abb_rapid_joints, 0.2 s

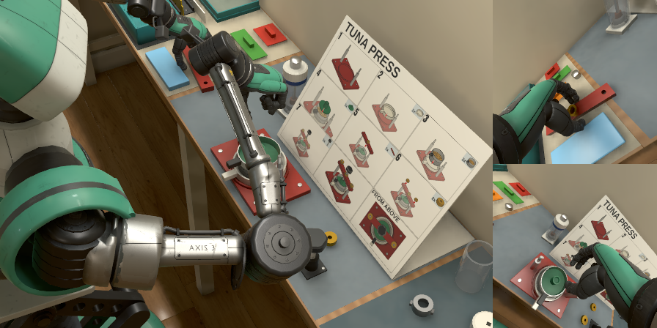R joints 80 25 -59 117 48 -105 63, 465 0 169, 0 -1 -100, 99 17 -1, 34, tips 15 22 124, 23 71 126, 6 71 125, -10 40 66, -21 39 60. L joints 82 89 -86 116 68 -45 28, 487 361 21, 1 0 -100, -99 14 -1, 42, tips 15 -18 124, 24 -75 125, 6 -76 125, -10 -40 66, -21 -39 59. Torso joints 228. Base. Camera 21 -823 1041, 30 60 -74, 89 -46 -1
T_ROB_R: MoveAbsJ [80.5,24.7,-59.1,117.0,47.9,-105.1,62.8], vmax, fine, tool0;
T_ROB_R: g_MoveTo 33.9;
T_ROB_R: Set_thumb [15.0,22.2,124.2];
T_ROB_R: Set_index [23.3,71.0,125.7];
T_ROB_R: Set_middle [6.0,71.2,125.3];
T_ROB_R: Set_ring [-9.7,40.1,65.8];
T_ROB_R: Set_little [-21.5,38.9,59.7];
T_ROB_L: MoveAbsJ [82.2,89.2,-85.8,116.2,67.7,-44.9,27.9], vmax, fine, tool0;
T_ROB_L: g_MoveTo 42.1;
T_ROB_L: Set_thumb [14.9,-18.3,124.3];
T_ROB_L: Set_index [23.7,-75.3,125.5];
T_ROB_L: Set_middle [6.1,-75.5,125.4];
T_ROB_L: Set_ring [-9.8,-40.2,65.8];
T_ROB_L: Set_little [-21.3,-39.2,59.4];
Set_torso [227.7];
Set_base [0.0,0.0,0.0];

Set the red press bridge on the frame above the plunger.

T_ROB_R: g_MoveTo 33.7;
T_ROB_R: Set_thumb [15.2,21.6,123.7];
T_ROB_R: Set_index [23.3,70.9,125.7];
T_ROB_R: Set_middle [6.0,71.3,124.7];
T_ROB_R: Set_ring [-9.8,40.8,65.1];
T_ROB_R: Set_little [-20.7,39.2,59.2];
T_ROB_L: MoveAbsJ [81.7,89.0,-86.1,116.0,66.9,-44.1,28.3], vmax, fine, tool0;
T_ROB_L: g_MoveTo 42.4;
T_ROB_L: Set_thumb [14.9,-17.6,124.5];
T_ROB_L: Set_index [23.7,-75.5,125.5];
T_ROB_L: Set_middle [6.1,-75.3,125.4];
T_ROB_L: Set_ring [-9.9,-40.1,65.2];
T_ROB_L: Set_little [-20.6,-39.2,59.4];
